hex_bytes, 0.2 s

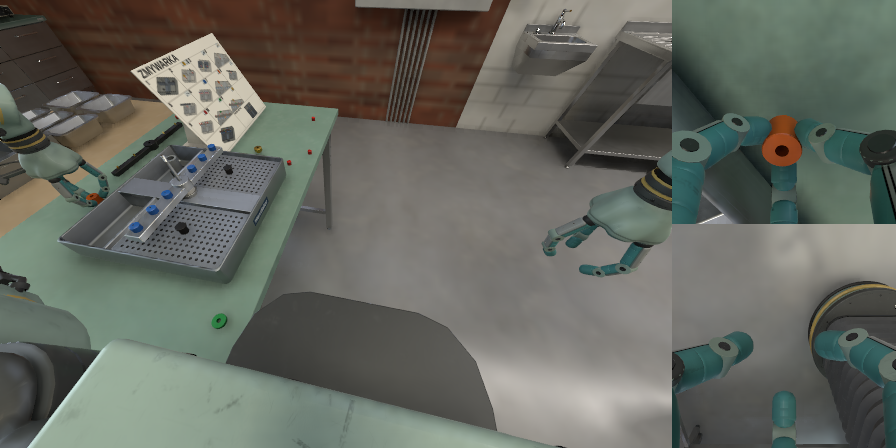R 451 368 227, 0 100 0, -66 0 -75, 48, tips 0 -32 147, 28 16 147, -28 16 147. L -647 419 431, 1 100 0, -98 1 19, 19, tips 0 17 146, 16 -9 146, -15 -8 146. Base. Camera 471, 0 78 63, 100 0 0

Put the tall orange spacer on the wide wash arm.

800800800800800800A8D8008008008008008008008008007B36A2655800800800F8F800800800800800800800800800800800800
